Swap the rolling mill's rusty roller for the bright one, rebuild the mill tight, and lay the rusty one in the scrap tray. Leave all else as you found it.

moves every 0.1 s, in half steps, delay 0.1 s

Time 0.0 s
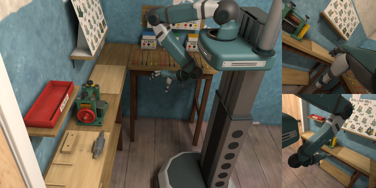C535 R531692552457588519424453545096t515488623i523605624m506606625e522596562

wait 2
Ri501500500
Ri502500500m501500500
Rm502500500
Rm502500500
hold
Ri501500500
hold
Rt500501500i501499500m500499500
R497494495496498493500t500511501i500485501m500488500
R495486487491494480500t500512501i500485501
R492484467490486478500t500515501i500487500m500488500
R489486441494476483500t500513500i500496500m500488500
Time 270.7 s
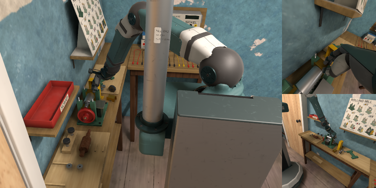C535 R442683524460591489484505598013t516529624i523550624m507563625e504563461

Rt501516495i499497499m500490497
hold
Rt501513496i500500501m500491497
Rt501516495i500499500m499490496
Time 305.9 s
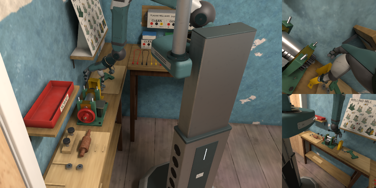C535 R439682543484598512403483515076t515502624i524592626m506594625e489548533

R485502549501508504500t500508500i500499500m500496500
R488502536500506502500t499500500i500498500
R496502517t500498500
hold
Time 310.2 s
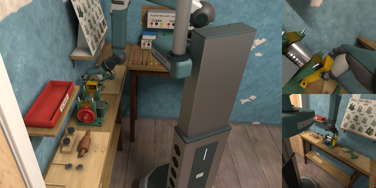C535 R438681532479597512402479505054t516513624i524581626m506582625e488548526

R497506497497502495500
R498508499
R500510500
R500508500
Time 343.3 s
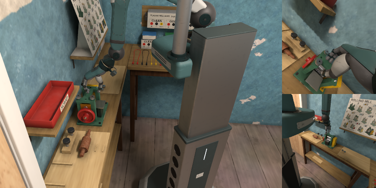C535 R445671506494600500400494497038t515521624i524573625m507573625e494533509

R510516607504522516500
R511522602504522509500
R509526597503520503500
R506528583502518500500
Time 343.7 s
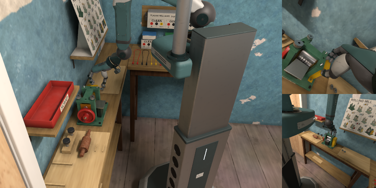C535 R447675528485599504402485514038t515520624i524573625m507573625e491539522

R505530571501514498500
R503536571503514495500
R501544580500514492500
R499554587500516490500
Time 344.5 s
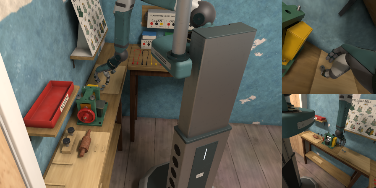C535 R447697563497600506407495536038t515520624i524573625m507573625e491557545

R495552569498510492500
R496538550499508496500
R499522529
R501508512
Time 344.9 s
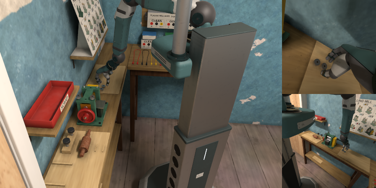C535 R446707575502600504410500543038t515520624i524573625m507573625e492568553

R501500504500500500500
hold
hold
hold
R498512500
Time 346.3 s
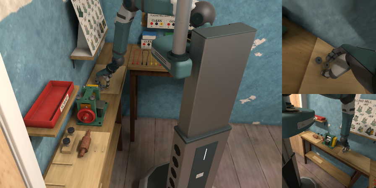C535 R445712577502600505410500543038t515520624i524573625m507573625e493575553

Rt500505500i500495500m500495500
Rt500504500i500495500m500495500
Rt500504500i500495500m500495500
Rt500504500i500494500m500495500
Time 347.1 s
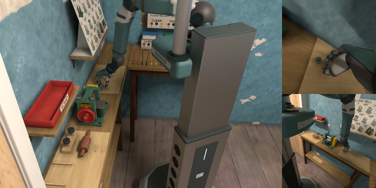C535 R445712577502600505410500543020t515526625i524561626m507562626e493575553

Rt502521493i498494497m499494496
Rt502520494i498492497m499492497
Ri498490497m500491497
hold
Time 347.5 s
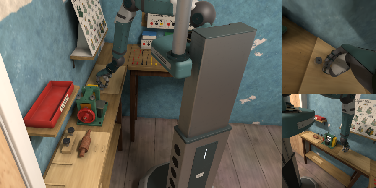C535 R445712577502600505410500543017t515531624i524562625m506563625e493575553

Rm500491496
hold
hold
R501474496500498500500
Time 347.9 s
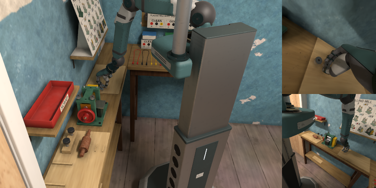C535 R445712577502600505410500543017t515530624i523562625m506562625e493575553

R502450485
R510440456500492502500
R516438430503488503500
R519438417503486503500
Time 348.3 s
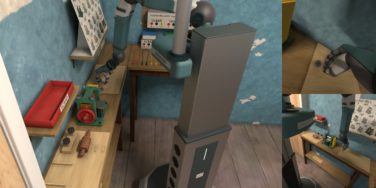C535 R446702570501600506408498539017t515530624i523562625m506562625e492566551

R520440413501484504500
R520440413501484504500
R518442413501484504500
R518446415501484506500
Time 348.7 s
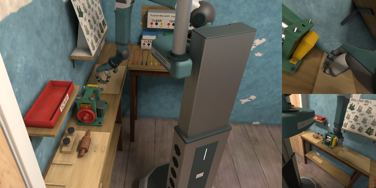C535 R450688551496600507404495528017t515530624i523562625m506562625e491551541

R516450422501484504500
R514456431501484504500
R509462438501486504500
R493458432498484500500
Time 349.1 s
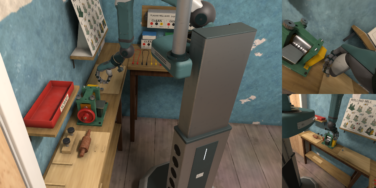C535 R454678536492599508402491516017t515530624i523562625m506562625e492541531

R472456429498482499500
R439468447499486494500
R413484472498492490500
R407496490498496490500
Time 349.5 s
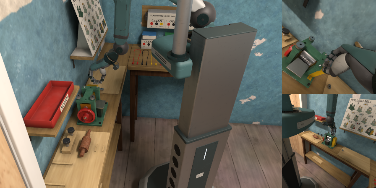C535 R444670524494600506400493505017t515530624i523562625m506562625e494533521

R418504500498498490500
R445510501
R471516501500500498500
R488512501
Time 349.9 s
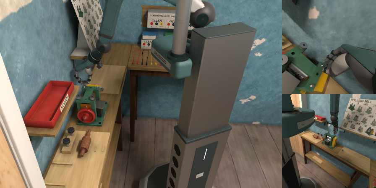C535 R429672523500600505400500504017t515530624i523562625m506562625e492537520

R496504501500500500500
hold
hold
R504500499
R503502497
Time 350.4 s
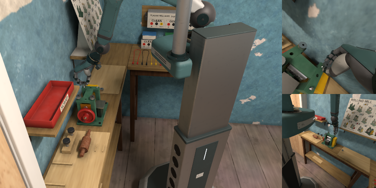C535 R428673523500600505400500504017t515530624i523562625m506562625e491539520

R501506498
R500510500
R500510500
R500510500
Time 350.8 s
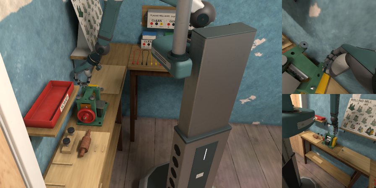C535 R429674523500600505400500504017t515530624i523561625m506562625e491540520

R500510500
Rt501518494i499491497
hold
hold
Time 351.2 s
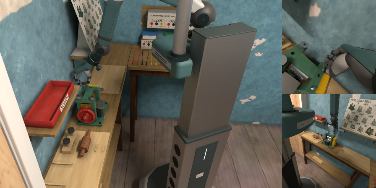C535 R428674523500600505400499504016t515530624i523561625m506561624e490540520

R502502501
R502496501
R500494500
R500492500
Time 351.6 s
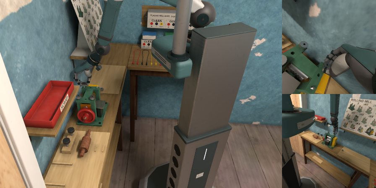C535 R429674523500600505400500504016t515530624i524561625m506562624e491539520

hold
hold
R500498500
hold
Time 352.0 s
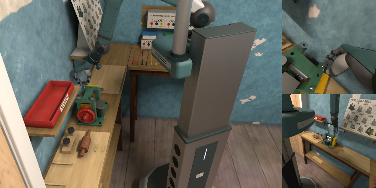C535 R429673523500600505400500504016t515530624i524561625m506562624e491539520

hold
hold
hold
R500502500
R500508500
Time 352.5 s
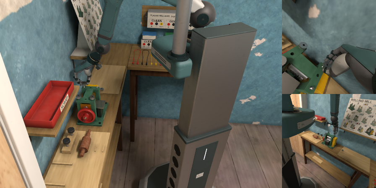C535 R429673523500600505400500504016t515530624i524561625m506562624e491539520

R502512500
R500510500
R500510500
hold
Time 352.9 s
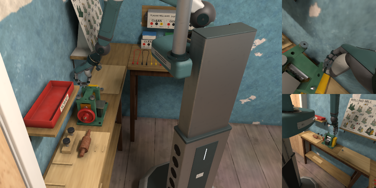C535 R429674523500600505400500504016t514530624i524561625m506562624e490540520

Rt502519494m500493498
hold
hold
R500502500
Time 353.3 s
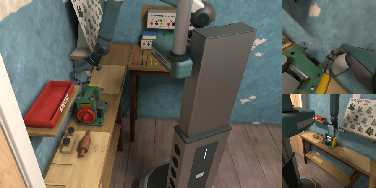C535 R429674523500600505400499504016t514530624i524560625m506562624e490540520

R500496500
R500494500
R502492500
R502492500
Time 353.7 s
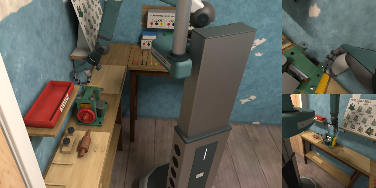C535 R428674523500600505400500504017t514530624i524561625m506562625e491539520

hold
R500500500
hold
hold
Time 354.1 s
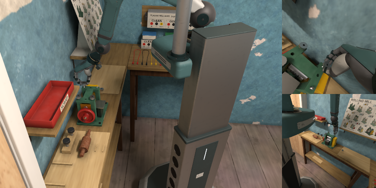C535 R429673523500600505400500504017t514530624i524561625m506562625e491538520

Rt504519494
hold
hold
R500502500
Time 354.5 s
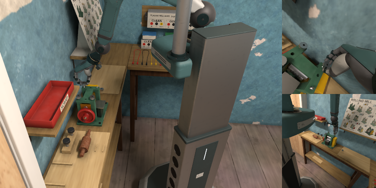C535 R429673523500600505400500504017t515530624i524561625m506562625e491539520

R500506500
R500510500
R500510500
R500510500
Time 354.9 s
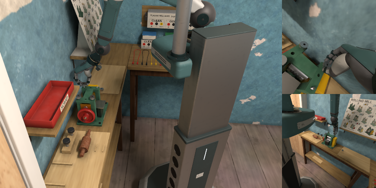C535 R429674523500600505400500504016t515530624i524561625m506562625e491540520

hold
hold
R500502502
R500496502
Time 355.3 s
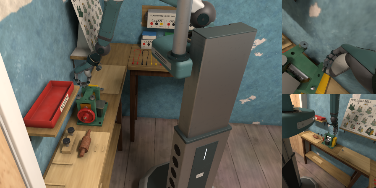C535 R429674523500600505400500504016t516530624i524561625m506562625e490540520

R500494500
R502492500
R502492500
hold
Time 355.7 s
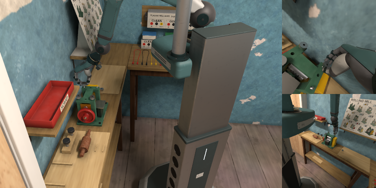C535 R429673523500600505400500504017t516530624i524561625m506562625e491539520

hold
hold
R500502500
R500504500
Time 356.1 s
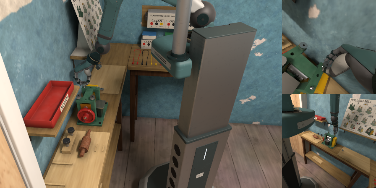C535 R429673523500600505400500504017t516530624i524561625m506562625e491538520

R500506500
R500508500
R500510500
R500510500
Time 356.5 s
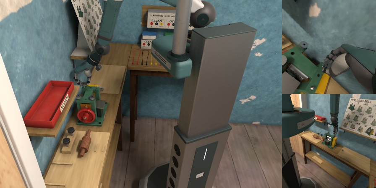C535 R428674523500600505400500504016t516530624i524561625m506562625e491540520

hold
hold
R500506500
R500504500
R499504502
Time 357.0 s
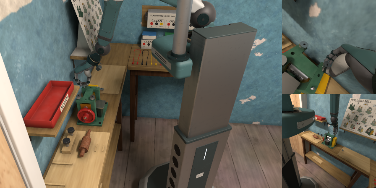C535 R428674523500600505400500504016t516530624i524561625m506562625e490540520

hold
R498504500
Rt501519494
R500504498
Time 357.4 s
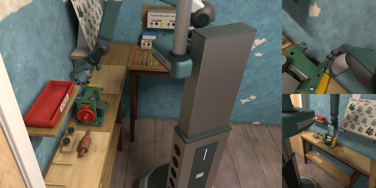C535 R428674523500600505400500504016t516530624i524561625m506562625e490540520

R501502498500498500500
hold
R503500497
R504500499500500500500
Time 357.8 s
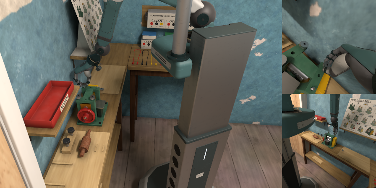C535 R428675523500600505400500503016t514530624i524561625m506562625e490540520

Ri498490497m500491496
hold
R502500501
Rt504517495m499490496
